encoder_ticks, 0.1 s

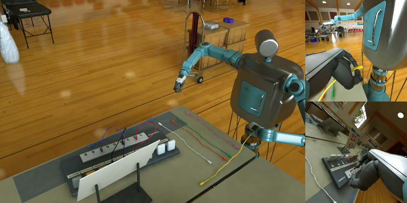R joints -25 89 18 119 76 -22 9, 473 -350 291, 34 16 -93, 84 39 38, 9, tips 17 30 107, 18 64 108, 7 43 74. L joints 24 54 -35 114 115 -84 -33, 237 173 207, -65 -20 -74, -12 98 -16, 1, tips 18 -35 106, 20 -57 108, 6 -45 63. Torso joints 391. Base. Camera 1486 947 1244, -45 -72 -53, -85 53 0
1767,3059,2249,3396,2913,1800,2153,9,17,30,107,18,64,108,7,43,74,2318,2659,1650,3343,3353,1088,1678,1,18,-35,106,20,-57,108,6,-45,63,391,0,0,2048

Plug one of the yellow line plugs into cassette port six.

1768,3058,2249,3397,2912,1799,2154,9,17,29,106,18,65,108,6,43,74,2265,2738,1756,3432,3464,1132,1644,0,20,-49,99,21,-44,100,7,-45,63,391,0,0,2048
